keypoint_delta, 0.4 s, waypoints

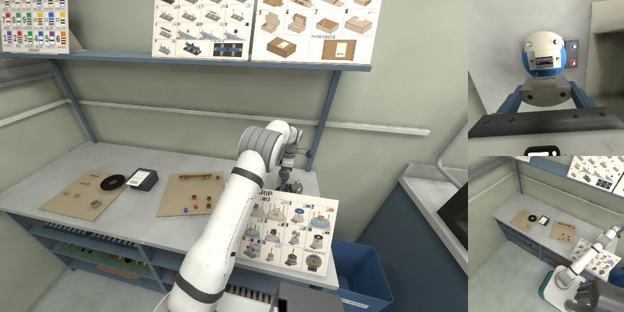R 244 601 669, 0 100 -1, -22 -1 -98, 84. Base. Head -77 36. Camera 780, 0 59 81, 100 0 0

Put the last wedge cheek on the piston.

R500514499498501490502501510
